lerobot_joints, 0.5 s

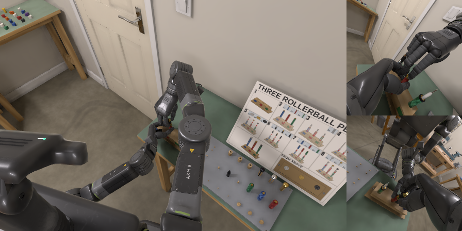R joints 92 -2 -91 25 119 -111 -126, 538 -47 100, -1 0 -100, -92 39 1, 18, tips 15 30 125, 24 63 125, 6 63 125, -10 40 66, -22 39 60. L joints 20 1 -47 102 -45 -60 133, 536 -47 59, 73 -61 -32, -64 -77 0, 9, tips 15 -35 125, 24 -58 125, 6 -60 125, -10 -43 56, -22 -42 51. Torso joints 243. Base. Camera 17 -259 868, 57 21 -79, 29 -96 -5
{"right_j1.pos": 91.8, "right_j2.pos": -2.0, "right_j3.pos": -90.6, "right_j4.pos": 24.7, "right_j5.pos": 118.7, "right_j6.pos": -110.6, "right_j7.pos": -125.9, "right_grip.pos": 19, "right_thumb_x.pos": 14.6, "right_thumb_y.pos": 30.0, "right_thumb_z.pos": 124.5, "right_index_x.pos": 24.0, "right_index_y.pos": 63.2, "right_index_z.pos": 124.9, "right_middle_x.pos": 5.8, "right_middle_y.pos": 62.8, "right_middle_z.pos": 125.1, "right_ring_x.pos": -9.9, "right_ring_y.pos": 40.1, "right_ring_z.pos": 65.9, "right_little_x.pos": -21.5, "right_little_y.pos": 39.4, "right_little_z.pos": 59.9, "left_j1.pos": 20.0, "left_j2.pos": 0.8, "left_j3.pos": -46.6, "left_j4.pos": 101.6, "left_j5.pos": -45.1, "left_j6.pos": -59.6, "left_j7.pos": 132.9, "left_grip.pos": 10, "left_thumb_x.pos": 15.1, "left_thumb_y.pos": -34.8, "left_thumb_z.pos": 124.6, "left_index_x.pos": 23.9, "left_index_y.pos": -58.5, "left_index_z.pos": 125.3, "left_middle_x.pos": 5.8, "left_middle_y.pos": -60.0, "left_middle_z.pos": 125.3, "left_ring_x.pos": -10.3, "left_ring_y.pos": -42.9, "left_ring_z.pos": 55.7, "left_little_x.pos": -22.0, "left_little_y.pos": -42.2, "left_little_z.pos": 50.8, "t1.pos": 243.3, "forward.pos": 0.0, "left.pos": 0.0, "turn_left.pos": 0.0}

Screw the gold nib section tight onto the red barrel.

{"right_j1.pos": 91.7, "right_j2.pos": -1.1, "right_j3.pos": -90.1, "right_j4.pos": 25.9, "right_j5.pos": 119.0, "right_j6.pos": -109.7, "right_j7.pos": -123.7, "right_grip.pos": 9, "right_thumb_x.pos": 14.6, "right_thumb_y.pos": 36.0, "right_thumb_z.pos": 124.5, "right_index_x.pos": 24.0, "right_index_y.pos": 59.2, "right_index_z.pos": 124.9, "right_middle_x.pos": 6.4, "right_middle_y.pos": 58.3, "right_middle_z.pos": 125.1, "right_ring_x.pos": -9.9, "right_ring_y.pos": 40.0, "right_ring_z.pos": 65.8, "right_little_x.pos": -20.9, "right_little_y.pos": 39.6, "right_little_z.pos": 59.3, "left_j1.pos": 19.9, "left_j2.pos": 0.8, "left_j3.pos": -46.6, "left_j4.pos": 101.7, "left_j5.pos": -45.1, "left_j6.pos": -59.6, "left_j7.pos": 133.0, "left_grip.pos": 0, "left_thumb_x.pos": 16.2, "left_thumb_y.pos": -46.2, "left_thumb_z.pos": 121.3, "left_index_x.pos": 22.7, "left_index_y.pos": -52.8, "left_index_z.pos": 123.4, "left_middle_x.pos": 5.7, "left_middle_y.pos": -53.0, "left_middle_z.pos": 122.6, "left_ring_x.pos": -10.5, "left_ring_y.pos": -43.2, "left_ring_z.pos": 55.6, "left_little_x.pos": -21.6, "left_little_y.pos": -42.2, "left_little_z.pos": 50.7, "t1.pos": 243.3, "forward.pos": -0.1, "left.pos": -0.1, "turn_left.pos": 0.0}
